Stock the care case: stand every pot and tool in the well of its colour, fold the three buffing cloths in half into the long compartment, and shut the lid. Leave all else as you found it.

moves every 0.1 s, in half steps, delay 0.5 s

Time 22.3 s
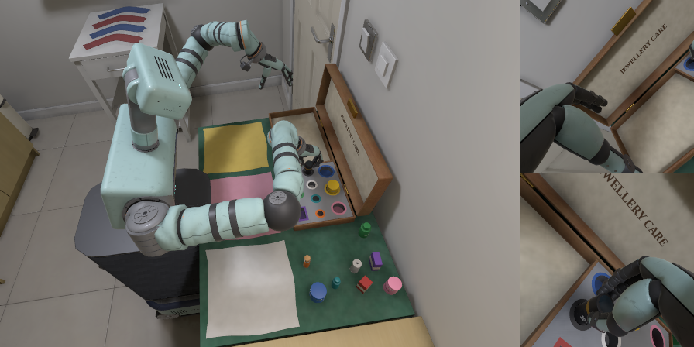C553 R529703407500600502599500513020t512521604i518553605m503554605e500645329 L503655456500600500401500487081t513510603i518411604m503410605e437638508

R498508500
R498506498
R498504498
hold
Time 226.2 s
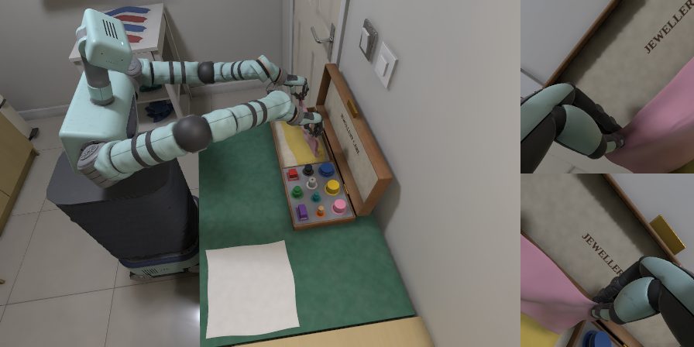C553 R535685426521598503597479512000t512531605i518541605m504541606e449626374 L529685476531595504406531488000t512473604i517463604m504461605e434675510

R500500500 L520490502
R500502500 L520492502
R498502500 L510502502
R498502500 L498510500
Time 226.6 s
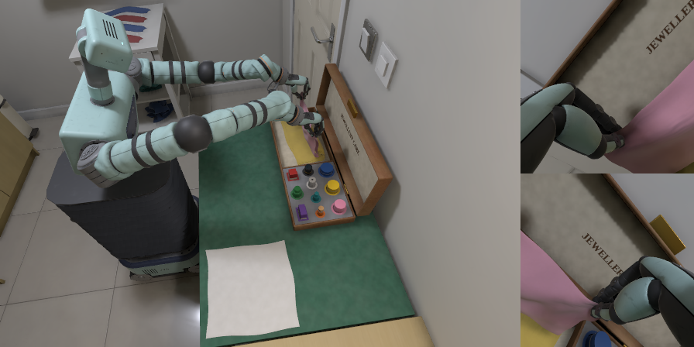C553 R536685426521598503597479512000t512531605i518541605m504541606e449626374 L532685476531595504406531488000t512473604i517463604m504461605e435673509

R498502500 L486514499
R496502499 L478512499
R496502499 L476510499
R496502499 L480506498
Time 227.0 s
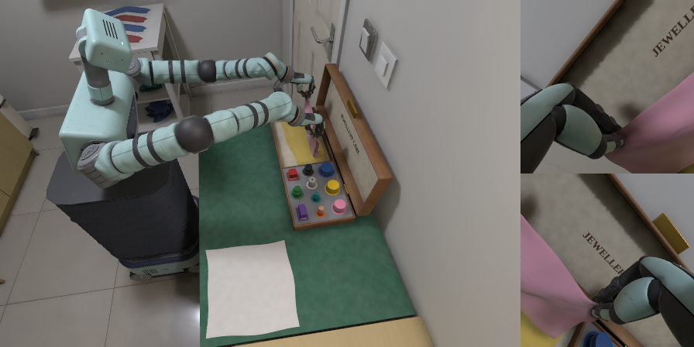C553 R536686426521598503597479512000t512531605i518541605m504541606e449627375 L536684477531595504406531488000t512473604i517463604m504461605e436671506

L484504499
R496500497 L488502500
hold
L496498499
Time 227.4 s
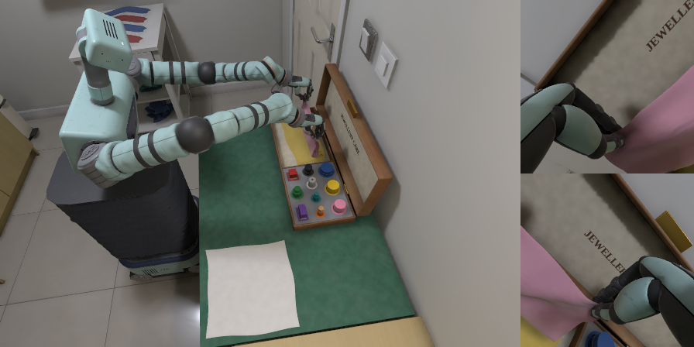C553 R536687427521598503597479512000t512531605i518541605m504541606e450628375 L533687477531595504406532489000t512473604i517463604m504461605e435674508

hold
hold
hold
R494502501500500498500 L496500499
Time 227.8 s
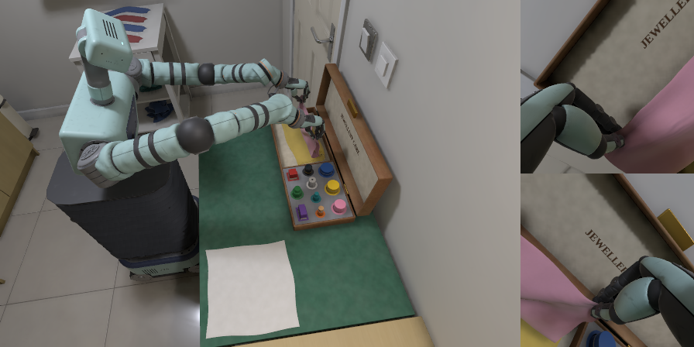C553 R536688426521598503597479512000t512531605i518541605m504541606e450628375 L531689476531595504406532488000t512473604i517463604m504461605e434677510

R492508500 L492506498500500502500
R490512498500500498500 L488512500
R486516497501500496500 L484514499500500502500
R480516498501500496500 L482514498499500504500
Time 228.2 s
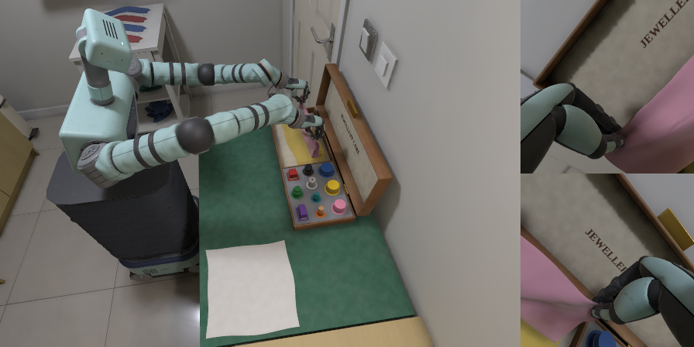C553 R536688426521598503597479512000t512531605i518541605m504541606e450628375 L531689476531595504406531488000t512473604i517463604m504461605e434677510

R476512497499500496500 L478512497499500506500
R476512497499500496500 L476510497
R476512497501500496500 L476512497499500504500
R476512497 L478512497
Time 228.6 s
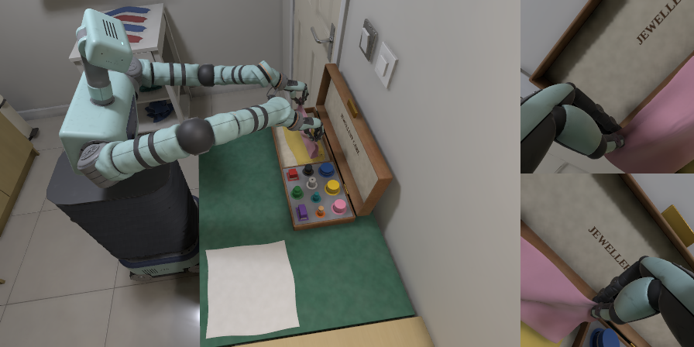C553 R535691426522597503597478512000t512531606i518541605m504541606e450628374 L529692476530595504405530488000t512473604i517463604m504461605e433678510

R476514497 L478512497
R476514497 L476510497
R476512497 L476510497e494510511
R478514497e502504502 L478512497
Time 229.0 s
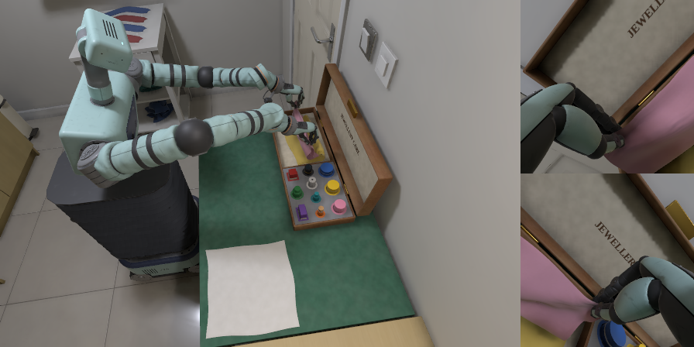C553 R530695426526597503596474512000t512531605i518541605m504541606e449627372 L524695475527596503404527488000t512473604i517463604m504461605e431682512

R478516497e502504502 L480514498
R478516497e502506500 L480514498
R482518496 L482516498
R486514497 L484514499
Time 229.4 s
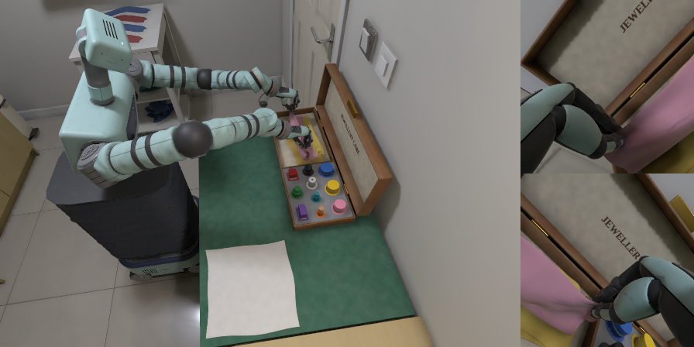C553 R526698425526596503596474512000t512531606i518541605m504541606e449627370 L520698475526596503404527488000t512473604i517463604m504461605e430685514

R484512499 L484514499
R488508500 L488510498
R492506498 L492504498
R494502499 L494500499
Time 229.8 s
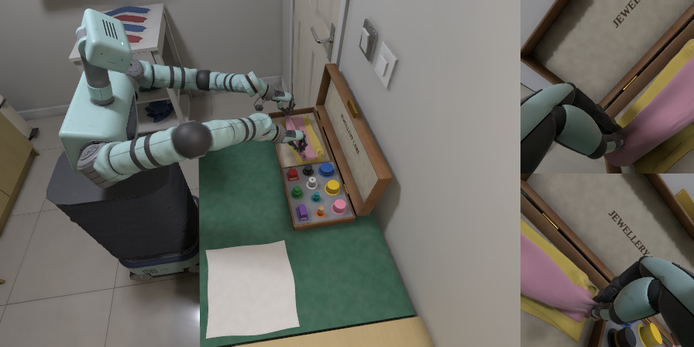C553 R522702425526596503596474512000t512531606i518541605m504541606e449627370 L516702474526596503404527488000t512473604i517463604m504461605e428688516

hold
hold
hold
hold
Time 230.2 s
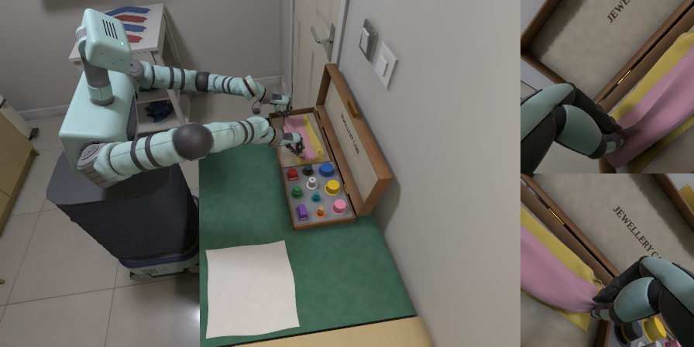C553 R520705425526596503596474512000t512531606i518541605m504541606e449628369 L514705474526596503404526488000t512473604i517463604m504461605e426691517

hold
L500496500
hold
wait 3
R494500499500500502500 L494498499502500502500
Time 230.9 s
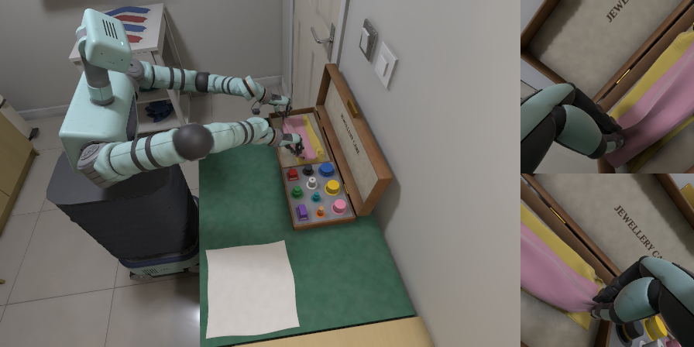C553 R520705424526597503596474512000t512531606i518541605m504541606e449628369 L514706474526596503404526488000t512473604i517463604m504461605e425691517

R492502498499500504500 L492502498501500504500
R488506498499500506500 L490504498498500508500
R486508499500500510500 L488506498498500510500
R484508499500500510500 L486508497498500510500
R484508497498500510500 L486508499500500510500
R486508497498500512500 L486508499500500510500
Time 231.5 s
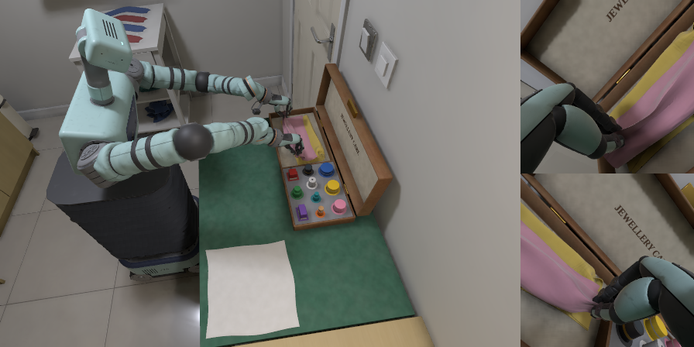C553 R519706424525597503596475512000t512531606i518541605m504541606e449628369 L513706474525597504404526488000t512473604i517463604m504461605e426691517

R486506499500500510500 L488506500498500510500
R488504500500500508500 L490504500498500508500
R492502498 L492502500501500506500
R494500499500500502500
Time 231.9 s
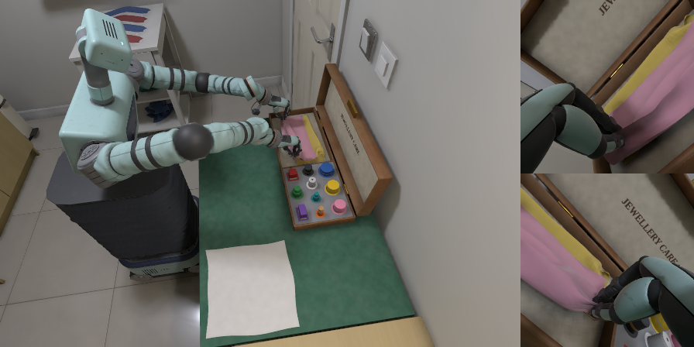C553 R517708424519598503597481512000t512531605i518541605m504541606e449628369 L511708474519598502403519488000t512473604i517463604m504461605e426691517

hold
R498496500
hold
hold
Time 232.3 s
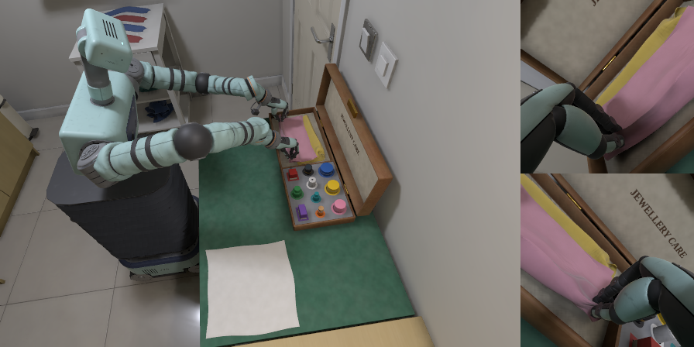C553 R514710424512599502599488512000t512531605i518541605m504541606e449628369 L509710473512599501401512488000t512473604i517463604m504461605e426692516

Rt502515495
Rt501509496i499497498m499500498 Lt502491497i500501499m499499499
Rt501497499i500511502m499512501 Lt501500500i501486503m499488501
Rt501490499i500517500m500517499 Lt501507500i501480502m499482500
Rt501488500i500519501 Lt501508501i500479502m500484500
Rt500490500i500514499m500510499 Li500485499m500489499
Rt500496500i500506499 Lt500503500i500493499m500495500
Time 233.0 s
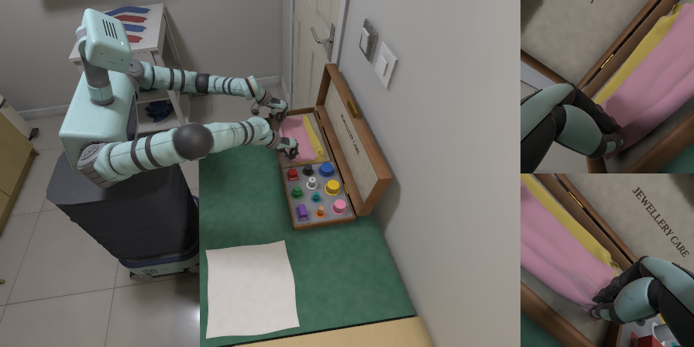C553 R514710424511599502599489512000t512531605i518541605m504541606e449628369 L508711474511599502401511488000t512473604i517463604m504461605e426692516

Li500498499
hold
hold
hold
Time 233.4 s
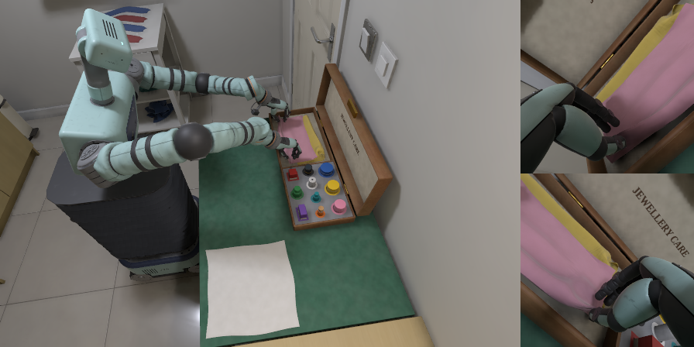C553 R514710424511599502599489512018t513523605i518553606m503555605e449628369 L508711474511599502401511488019t513478604i518447607m503445605e426692516

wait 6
R496490499 L496488499
R494480499500500502500 L496480499500500502500
R494470499499500504500 L494470499499500504500
R494462499499500504500 L492464498499500504500
R494460499499500506500 L492460498499500506500
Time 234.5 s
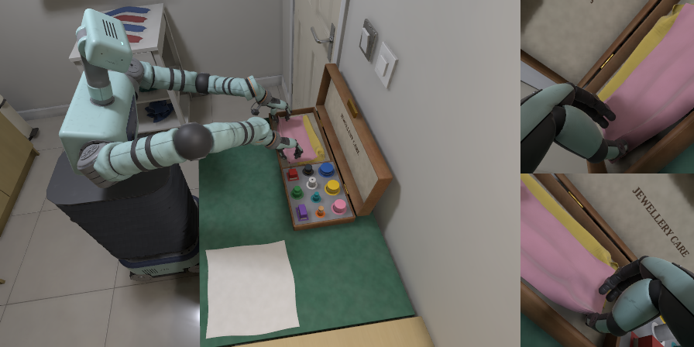C553 R514710424511599502599489512028t513519605i518559605m503560605e449628369 L508711474511599502401511488027t513480604i518440605m503440605e426692516

R492460500498500508500 L492460498498500508500
R492462498500500510500 L490460498498500508500
R494462499500500508500 L492462498500500508500
R494470499499500506500 L494470499501500506500
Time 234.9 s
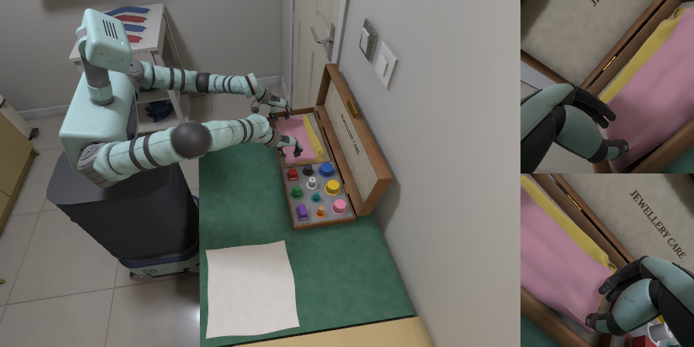C553 R513707424509600501599491512028t513519605i518559605m503560605e448625369 L508707473509600502401509488028t513481604i518440605m503440605e427690516

R496480499 L494480499499500504500
hold
L496494499
R496496499
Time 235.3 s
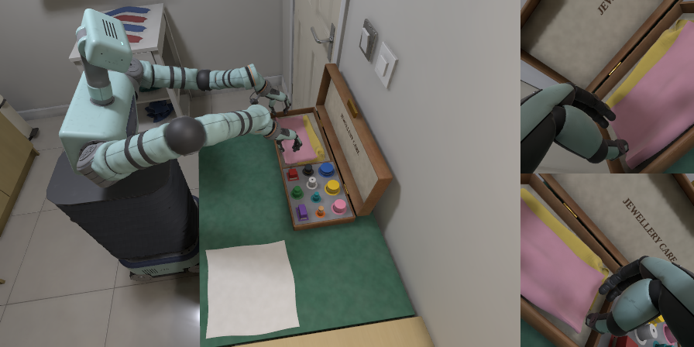C553 R512699423504600501599496512028t513519605i518559605m503560605e446621367 L506699473504600500401504488028t513481604i518440605m503440605e429686514

R496496499 L498496500
hold
B500496500
B500488500
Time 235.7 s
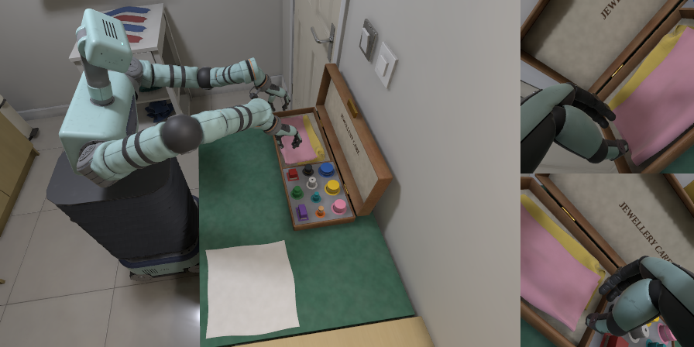C553 R512695423501600500599499513028t513519605i518559605m503560605e445619367 L506695473501600500401501488028t513481604i518440605m503440605e430684513

B500479500
B500470500
B500462500
B500454501
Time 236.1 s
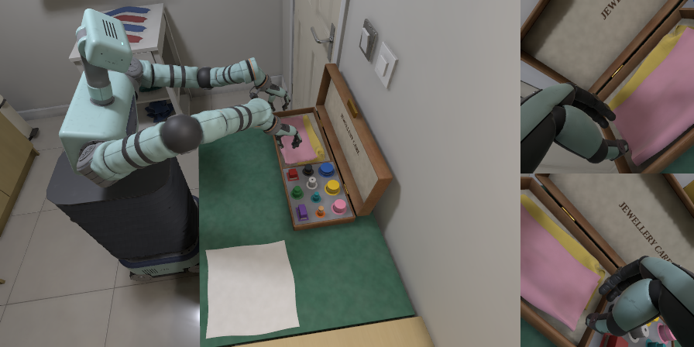C553 R512695423501600500599499512028t513519605i518559605m503560605e445619367 L506695473501600500401501488028t513481604i518440605m503440605e430684513

B500448501
B500443500
B500438500
B500435500
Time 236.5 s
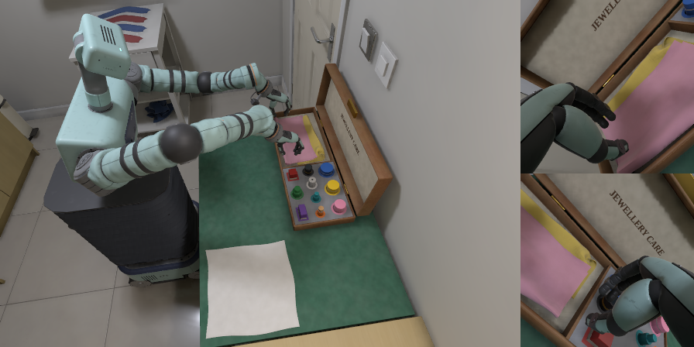C553 R513695413501600500599499513028t513519605i518559605m503560605e446619358 L507695463501600500401500488028t513481604i518440605m503440605e432683505

B500432500
B500431500
B500431500
B500433500
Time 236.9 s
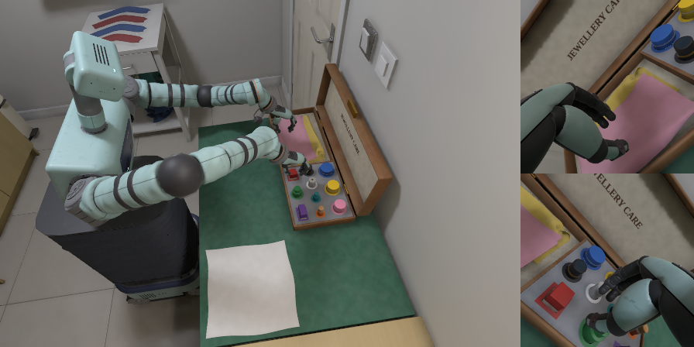C553 R516695390501600500599499513028t513519605i518559605m503560605e449619336 L510695439501600500401501488028t513481604i518440605m503440605e434684483

B500435501
B500439501
B500444500
B500449500
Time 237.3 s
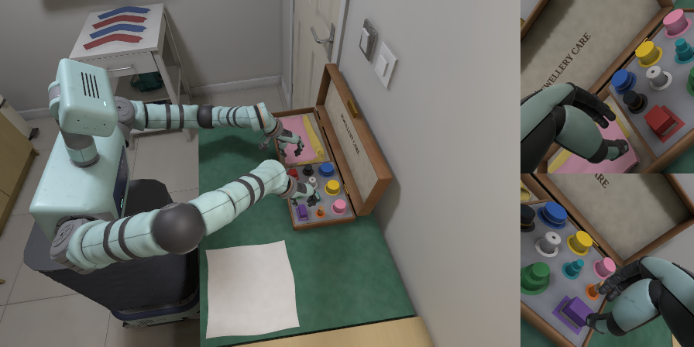C553 R520695360501600500599499513028t513519605i518559605m503560605e453619307 L514695409500600500401501488028t513481604i518440605m503440605e438684453

B500455500
B500463500
B500471500
B500480500
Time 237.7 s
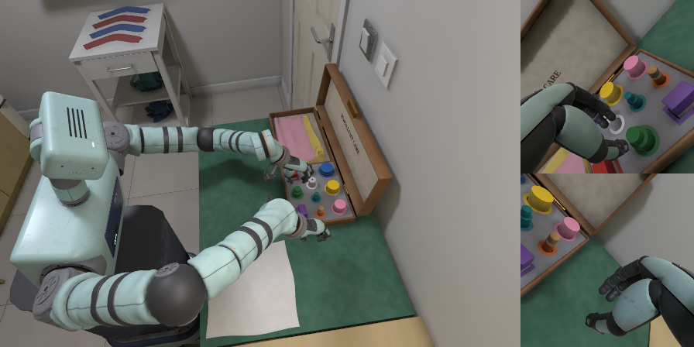C553 R523695332501600501599499513028t513519605i518559605m503560605e457619279 L517695381500600500401501488028t513481604i518440605m503440605e442684425

B500488500
hold
hold
hold
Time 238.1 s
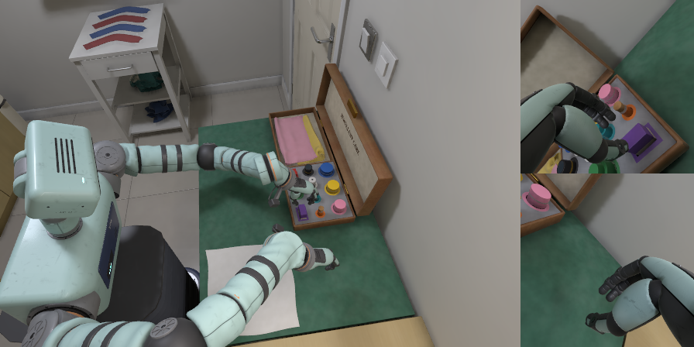C553 R526695312501600501599499513028t513519605i518559605m503560605e460619256 L520695361500600501401501488028t513481604i518440605m503440605e445684402

hold
hold
R484496490t500499500i500501500m500501500 L484496490t500502500i500498500m500498500
R467496483t500493500i500507500m500507500 L469496481t500508500i500493500m500493500
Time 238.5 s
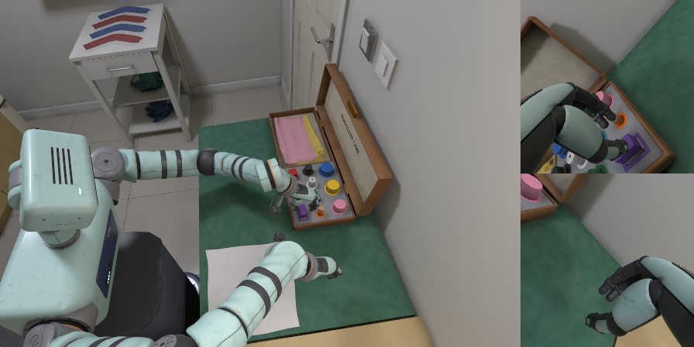C553 R526695309501600500599499513028t513519605i518559605m503560605e460619253 L520695359500600500401501488028t513481604i518440605m503440605e445684399

R452496476t500488500i500512500m500511500 L454496474t500512500i500489500m500489500
R445496468500500502500i500510500 L445496468
R438498465 L438496463
R434502464 L437498460500500502500
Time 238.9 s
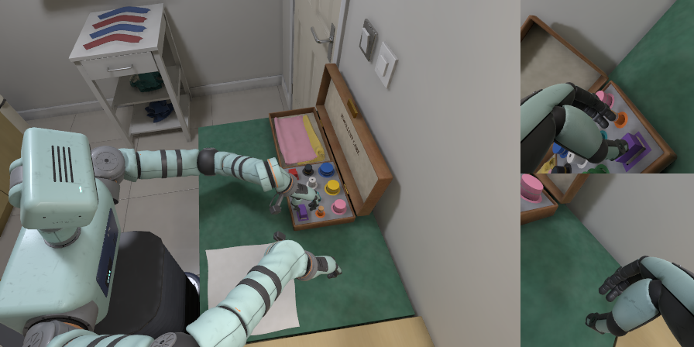C553 R526695309501600500599499513028t513519605i518559605m503560605e460619253 L520695359500600500401501488028t513481604i518440605m503440605e445684399

R434508464e485500454 L436504462
R434512466e489512453 L434512466
R433518468500502500500 L434518466
R434524472 L437522468500500500500
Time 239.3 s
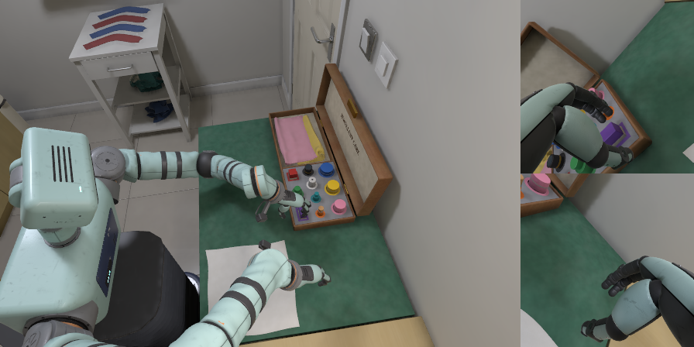C553 R516695303501600500599499513049t513509605i518570605m503570605e457615246 L510695353501600500401501488049t513491604i518430605m503430605e444687399

R434524472 L437524470500502500500e498500512
R436526472498502500500 L437524470e506476522
R438530475 L439528471e507476518
R442534476 L442534474500502500500e504484509
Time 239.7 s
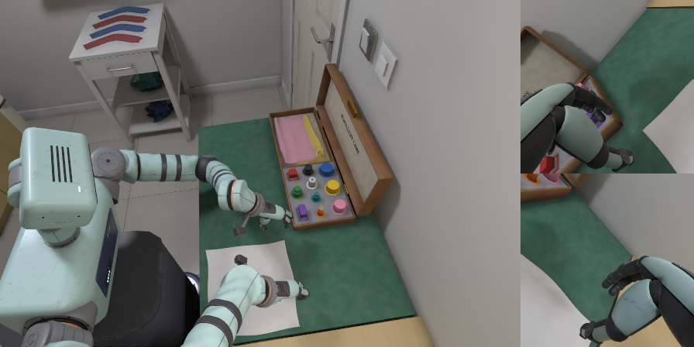C553 R502697296501600501599499513051t513507605i518571605m503571605e452613235 L496697344501600500401501488051t513493604i518429605m503429605e442691398

R459540483e513532488 L457540483e498496508
R475544491e522544494 L475542491500500502500
R486538497e521538498 L488536498
R492526500e516526503 L492526500
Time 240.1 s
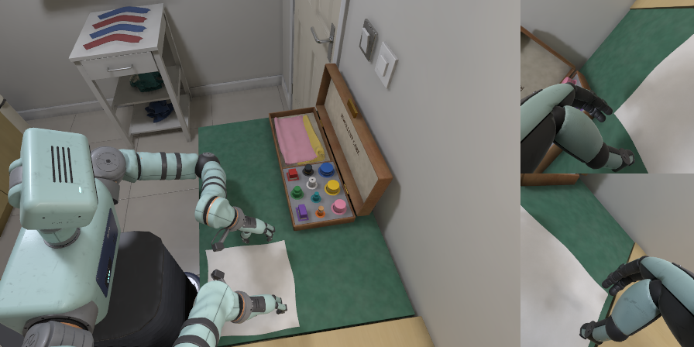C553 R488703289502600500599498511051t513507605i518571605m503571605e450615228 L483703337502600500401502489051t513493604i518429605m503429605e441691400

R496516501e511516504 L494516501
R498510500e509512508 L496510499
R498506500e507508508 L498506500
R498504500
